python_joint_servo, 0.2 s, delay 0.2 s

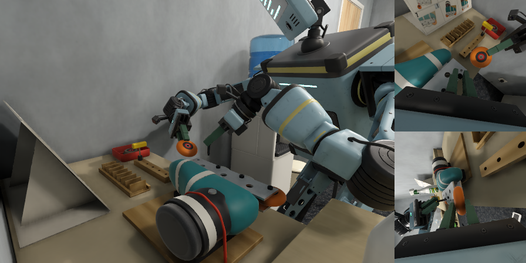R joints 90 48 -69 95 -55 50 14, 539 -103 120, 5 89 -45, 18 -45 -87, 23. L joints 87 31 -59 125 -135 82 41, 508 39 162, 55 -43 -72, -60 -80 1, 12. Torso joints 393. Base. Camera 770 632 357, -34 -91 -25, -94 35 1
right.servo_j([1.565, 0.836, -1.205, 1.659, -0.964, 0.869, 0.250])
right.gripper.move(0.023)
left.servo_j([1.523, 0.545, -1.024, 2.179, -2.352, 1.437, 0.717])
left.gripper.move(0.012)
torso.move(0.393)
base.move(0.000, 0.000, 0.000)

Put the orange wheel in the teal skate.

right.servo_j([1.281, 0.686, -1.019, 1.411, -0.606, 1.011, -0.092])
right.gripper.move(0.000)
left.gripper.move(0.000)
